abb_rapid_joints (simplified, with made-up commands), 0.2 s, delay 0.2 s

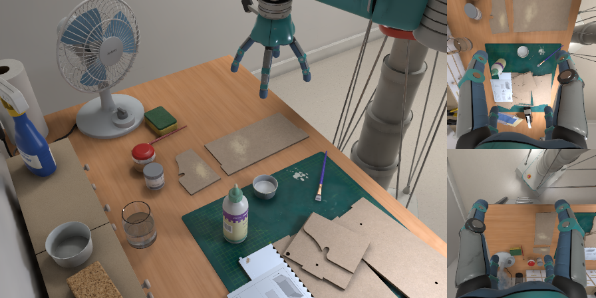R joints 89 23 -68 102 92 -95 6, 354 8 1130, 0 0 -100, 0 100 0, 126, tips 0 -73 123, 72 0 123, 0 72 123, -72 0 123. L joints 18 97 -14 116 -82 90 -60, 338 472 1125, 0 0 -100, 0 -100 0, 126, tips 0 73 123, 73 0 123, 0 -73 123, -73 0 123. Torso joints 575. Camera 241 1199 1610, 19 -70 -69, -97 -25 -1
T_ROB_R: MoveAbsJ [89.1,23.3,-67.7,101.9,91.9,-94.8,5.9], v10, fine, tool0;
T_ROB_R: g_MoveTo 126.1;
T_ROB_R: Set_thumb [0.0,-72.5,123.2];
T_ROB_R: Set_index [72.4,0.0,123.3];
T_ROB_R: Set_middle [0.0,72.4,123.3];
T_ROB_R: Set_ring [-72.4,0.0,123.3];
T_ROB_L: MoveAbsJ [17.9,97.0,-13.7,116.3,-81.8,89.7,-60.3], v10, fine, tool0;
T_ROB_L: g_MoveTo 126.1;
T_ROB_L: Set_thumb [0.0,72.7,123.1];
T_ROB_L: Set_index [72.8,0.0,123.1];
T_ROB_L: Set_middle [0.0,-72.8,123.1];
T_ROB_L: Set_ring [-72.8,0.0,123.1];
Set_torso [574.8];

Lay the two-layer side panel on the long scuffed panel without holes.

T_ROB_R: MoveAbsJ [86.9,22.2,-65.0,101.9,89.8,-97.7,6.0], v150, fine, tool0;
T_ROB_L: MoveAbsJ [18.5,97.9,-14.9,116.4,-81.4,88.6,-60.5], v150, fine, tool0;
Set_torso [532.7];
